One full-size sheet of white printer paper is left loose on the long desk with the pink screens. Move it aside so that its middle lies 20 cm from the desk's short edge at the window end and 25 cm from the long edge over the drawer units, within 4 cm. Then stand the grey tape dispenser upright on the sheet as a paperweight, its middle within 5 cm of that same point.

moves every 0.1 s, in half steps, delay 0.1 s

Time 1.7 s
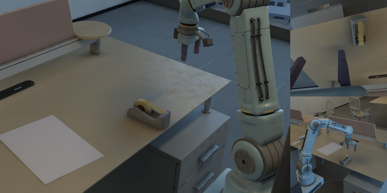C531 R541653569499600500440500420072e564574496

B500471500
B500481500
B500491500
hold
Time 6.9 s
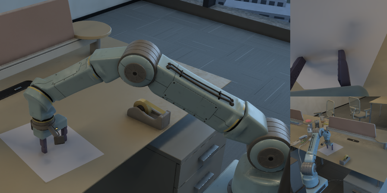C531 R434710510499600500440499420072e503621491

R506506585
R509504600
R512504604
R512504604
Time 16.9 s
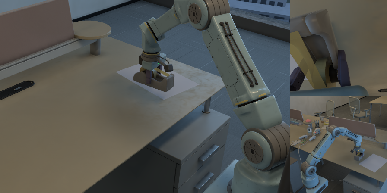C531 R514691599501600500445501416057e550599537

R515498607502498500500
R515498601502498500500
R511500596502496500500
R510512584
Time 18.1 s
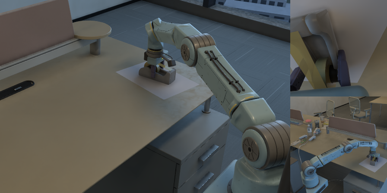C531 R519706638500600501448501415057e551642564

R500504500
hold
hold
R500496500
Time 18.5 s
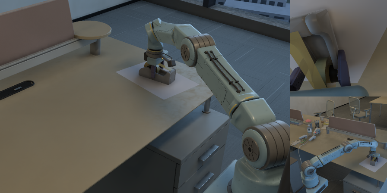C531 R519706638500600501448501415057e551642564

hold
hold
hold
R500500500500500500514
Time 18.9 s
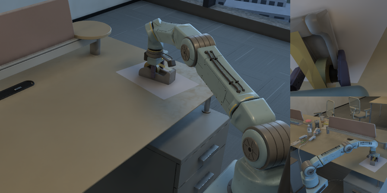C531 R519706638500600501448501415057e551642564

hold
hold
hold
R500502500
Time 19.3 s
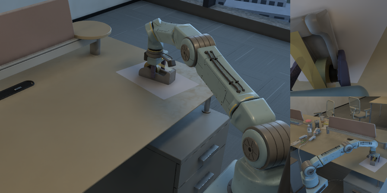C531 R519706638500600501448501415072e551642564

R497504495
R494504491
R495492493
R498474498
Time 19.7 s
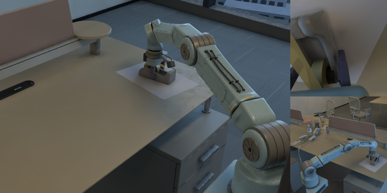C531 R518706637500600501448501415072e551641564

R500448500
R501428496
R508418481
R515422466
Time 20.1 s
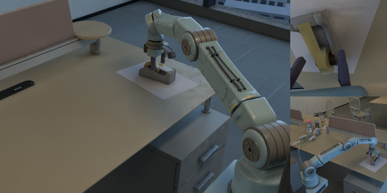C531 R518694636500600501448501415072e551636562

R522436449
R527454438
R527462434
R527464434
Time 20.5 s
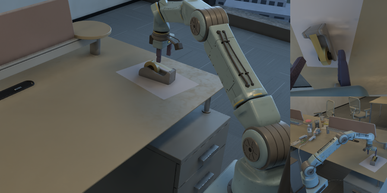C531 R524681624500600501448501415072e555615553

R523470445
R515480464
R507490483
R503496495
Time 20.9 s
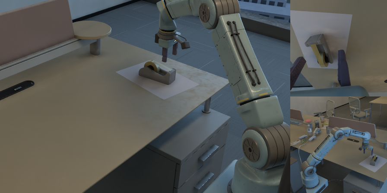C531 R528676614500600501448501415072e559601544

hold
hold
hold
hold
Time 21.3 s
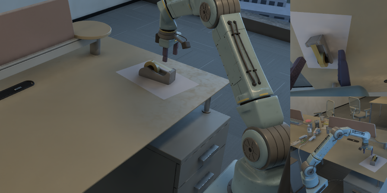C531 R528676614500600501448501415072e560600543

hold
hold
hold
hold
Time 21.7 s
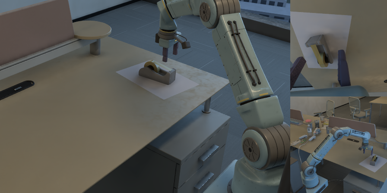C531 R528676614500600501448501415072e559600543

hold
hold
hold
hold
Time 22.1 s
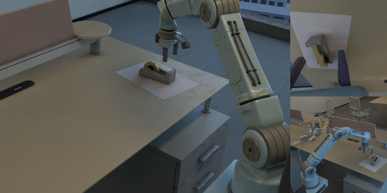C531 R528676614500600501448501415072e559600543

hold
hold
hold
hold
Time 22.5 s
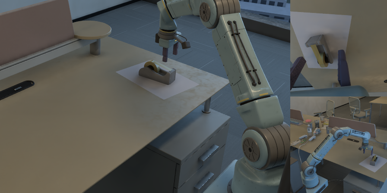C531 R528676614500600501448501415072e559600543

done
